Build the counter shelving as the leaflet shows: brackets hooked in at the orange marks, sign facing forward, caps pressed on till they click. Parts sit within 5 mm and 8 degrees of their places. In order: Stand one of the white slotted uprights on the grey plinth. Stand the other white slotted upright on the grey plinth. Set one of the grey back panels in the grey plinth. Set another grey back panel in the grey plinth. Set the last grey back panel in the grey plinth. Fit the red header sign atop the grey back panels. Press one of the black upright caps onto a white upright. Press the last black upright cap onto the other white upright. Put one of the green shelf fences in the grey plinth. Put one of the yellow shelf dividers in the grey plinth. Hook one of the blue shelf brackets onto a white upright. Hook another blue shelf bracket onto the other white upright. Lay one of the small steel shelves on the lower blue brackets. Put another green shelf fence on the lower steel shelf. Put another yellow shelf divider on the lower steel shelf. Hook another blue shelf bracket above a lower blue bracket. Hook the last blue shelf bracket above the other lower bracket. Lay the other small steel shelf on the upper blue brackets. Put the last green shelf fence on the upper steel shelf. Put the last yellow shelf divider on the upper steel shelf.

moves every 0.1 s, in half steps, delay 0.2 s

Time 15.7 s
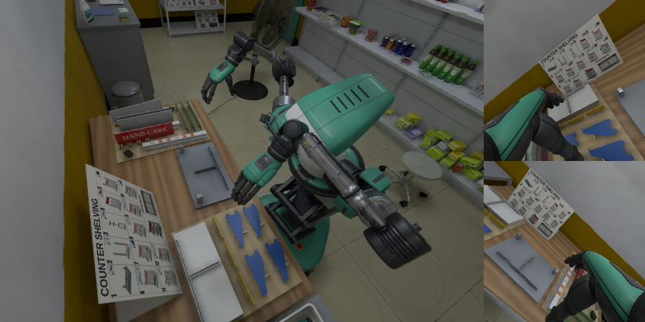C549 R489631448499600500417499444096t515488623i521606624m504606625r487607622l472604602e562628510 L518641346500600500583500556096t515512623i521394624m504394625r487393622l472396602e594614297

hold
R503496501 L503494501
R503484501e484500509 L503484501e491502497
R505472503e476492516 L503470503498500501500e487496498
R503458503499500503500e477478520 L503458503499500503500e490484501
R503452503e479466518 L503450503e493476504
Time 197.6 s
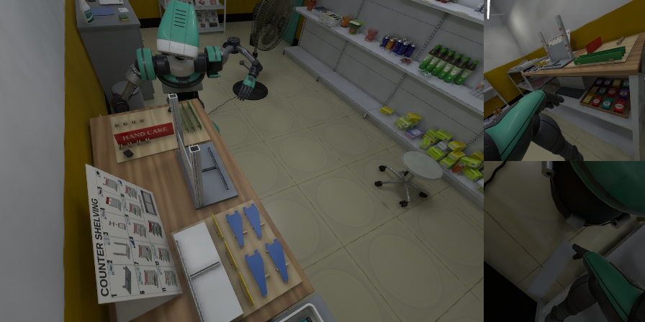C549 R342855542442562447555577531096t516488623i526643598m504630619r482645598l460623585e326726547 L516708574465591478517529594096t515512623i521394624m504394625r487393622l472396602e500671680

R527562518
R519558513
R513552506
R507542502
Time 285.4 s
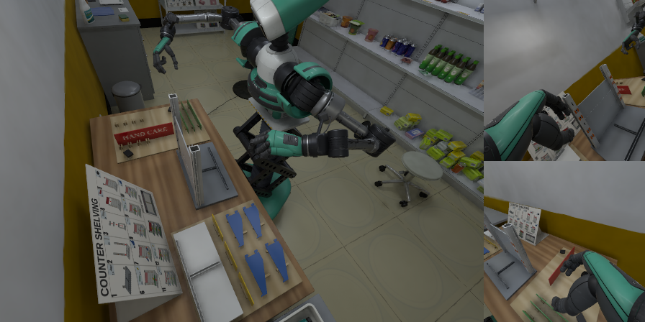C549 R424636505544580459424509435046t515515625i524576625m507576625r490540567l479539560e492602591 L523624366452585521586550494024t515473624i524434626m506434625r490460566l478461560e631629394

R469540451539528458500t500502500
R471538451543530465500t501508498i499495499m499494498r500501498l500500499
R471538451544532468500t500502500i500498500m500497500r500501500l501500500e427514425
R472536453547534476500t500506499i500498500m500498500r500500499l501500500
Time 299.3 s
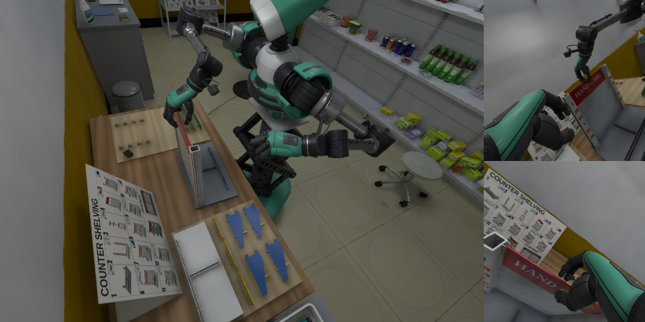C549 R458630403496600496408495462024t515527625i523566625m506566625r490540563l478540558e455582495 L523624366452585521586550494024t515473624i524434626m506434625r490460566l478461560e631629394

hold
Rr500501501
R500496500t500497500i500504501m500503501
R500478500t500492500i500509501m500508501
R496456501t500488500i500513500m500512500
R476448510500496500500
R448456520500490500500
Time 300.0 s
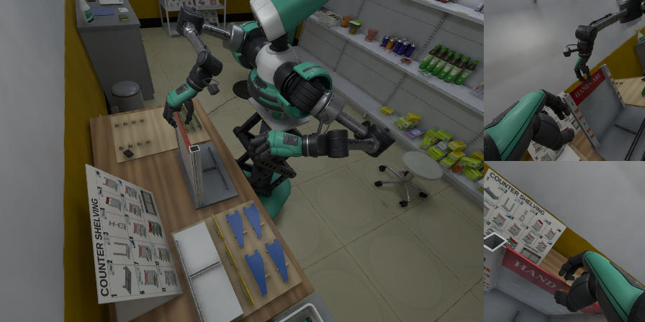C549 R458628403496600496408495462031t514524625i523570626m506570626r490540566l478539559e456581496 L523624366452585521586550494024t515473624i524434626m506434625r490460566l478461560e631629394

R418474532502484499500e479500558
R395492539502480499500e475510570
R384500543500480500500
R384502543500480500500
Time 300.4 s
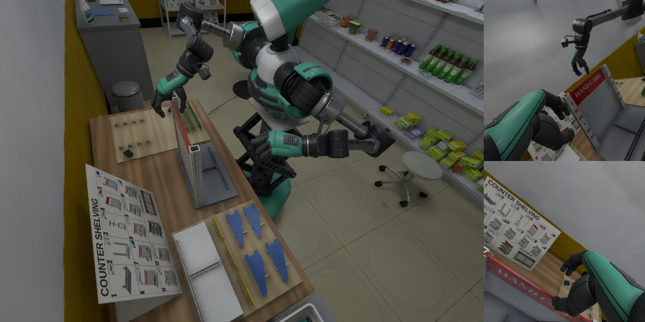C549 R449620406496600497410495456049t514515625i524579625m506579625r490540566l478539559e454580502 L524624366452585521586550494024t515473624i524434626m506434625r490460566l478461560e631629394

R386500542500478500500
R386500542500478500500
R384500543500478500500
R384502543500480500500
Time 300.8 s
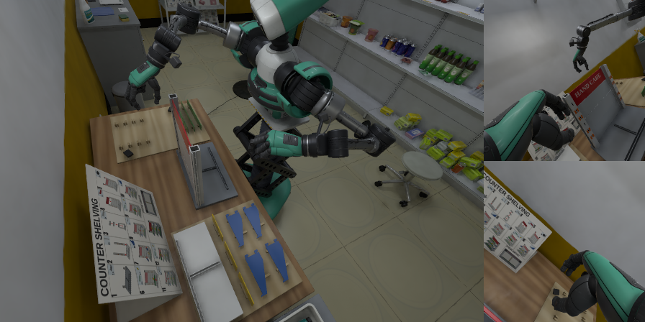C549 R425620415497600497418495444049t514515625i524580625m506579625r490540566l478539559e449585515 L523624366452585521586550494024t515473624i524434626m506434625r490460566l478461560e631629394

R389516541500480500500e492526515
R397538539500480500500e492530507
R412566534501484502500e491538505
R427590528501486502500e493546504
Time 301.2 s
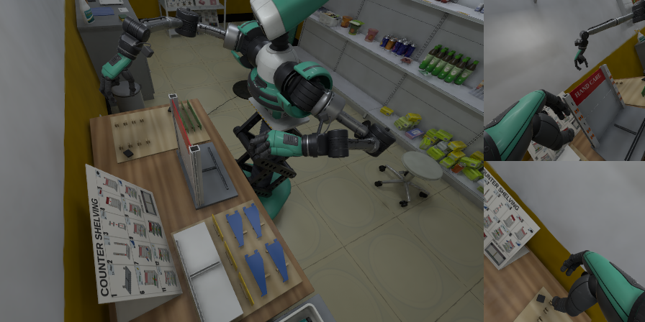C549 R402621423498600497427496432049t514515625i524580625m506579625r490540566l478539559e447590521 L523624366452585521586550494024t515473624i524434626m506434625r490460566l478461560e631629394

R442604523501490502500e495548504
R453610518500492500500
R470618512500494500500
R483618506
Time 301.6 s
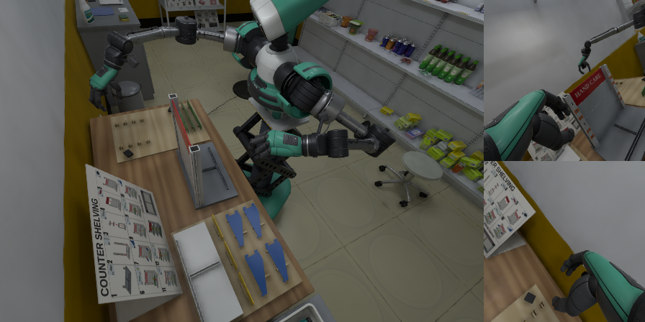C549 R386637429498600497434497425050t514515625i524580625m506579625r490540566l478539559e446599521 L523623366452585521586550494024t515473624i524434626m506434625r490460566l478461560e631629394

R492614503
R500610500e503542495
R503608501
R503606501
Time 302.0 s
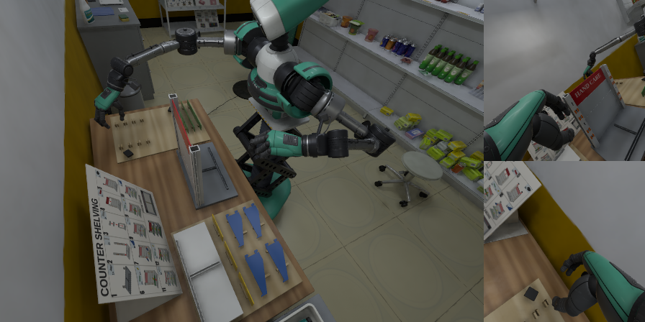C549 R381661431498600497436497423050t514515625i524580625m506579625r490540566l478539559e446610520 L523624366452585521586550494024t515473624i524434626m506434625r490460566l478461560e631629394

R502604499
R500596500
R500576500501500502500
R500552500
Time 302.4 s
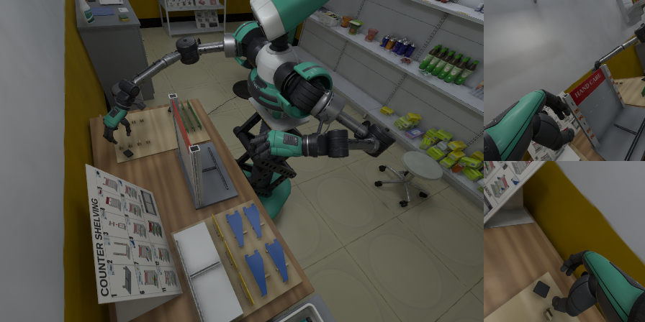C549 R381683431498600497436497423050t514515625i524580625m506579625r490540566l478539559e447620517 L523624366452585521586550494024t515473624i524434626m506434625r490460566l478461560e631629394

R500526500
hold
hold
hold
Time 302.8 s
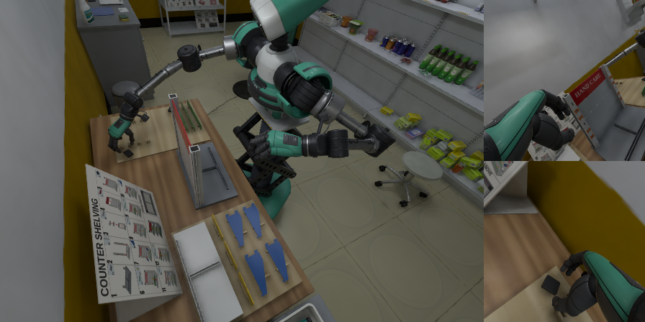C549 R381695431498600498436497423050t514515625i524580625m506579625r490540566l478539559e449626514 L523624366452585521586550494024t515473624i524434626m506434625r490460566l478461560e631629394

R503510495497500499500
R505524490495500497500
R505532490
R503530495498500501500
R502528499e505508490
